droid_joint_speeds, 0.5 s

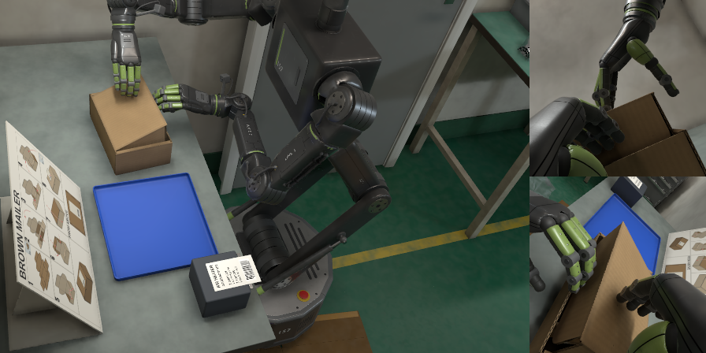R joints 46 44 -28 97 89 -94 -53, 461 -241 943, 7 1 -100, 1 100 1, 93, tips 15 -7 124, 22 102 125, 4 101 125, -12 101 122, -28 101 104. L joints 27 -3 -92 95 -67 -85 97, 378 -193 886, 81 -27 -52, -56 -6 -83, 47, tips 15 -16 124, 21 -77 125, 4 -78 125, -12 -80 121, -27 -81 109. Torso joints 410. Base. Camera 776 1087 2112, -36 -58 -73, -92 34 19

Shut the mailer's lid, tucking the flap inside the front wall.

[-0.17, 0.07, 0.03, 0.12, -0.01, 0.09, -0.01, 0.04, 0.000, 0.000, 0.000, -0.001, -0.002, 0.001, 0.000, 0.000, 0.000, 0.000, 0.000, 0.000, 0.000, 0.000, 0.000, -0.08, 0.20, 0.04, 0.64, 0.04, -0.26, -0.67, 0.51, 0.000, 0.000, 0.000, 0.000, 0.000, 0.000, 0.000, 0.000, 0.000, 0.000, 0.006, -0.001, 0.000, 0.000, 0.000, 0.000, 0.000, 0.000, 0.000]
